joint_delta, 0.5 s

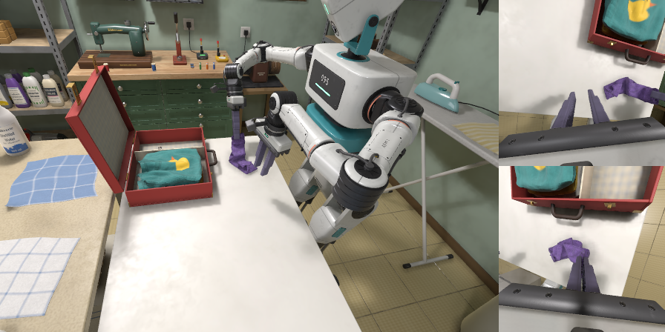R joints 70 64 -77 120 93 -71 54, 387 -179 78, 1 38 -92, -3 -92 -38, 4. L joints 85 42 -82 126 -95 86 103, 366 96 127, 9 -16 -98, 31 -93 18, 31. Torso joints 345. Base. Camera 618 729 681, -24 -74 -63, -96 26 7

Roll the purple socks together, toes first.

R427571500463564598426496 L486373461459466496648500 B500500500
